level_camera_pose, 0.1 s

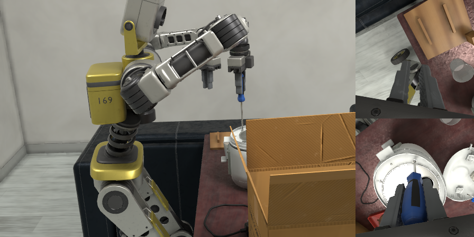R 180 495 1669, 1 100 2, 41 -2 91, 24. L 83 574 2013, -1 100 0, 72 0 -70, 15. Base. Camera 817, -2 33 94, 100 7 0
R545624667501600502541498591024 L521643753499600500572500430015 B500500500

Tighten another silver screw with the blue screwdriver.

R545625667501600501552499586000 L521644753
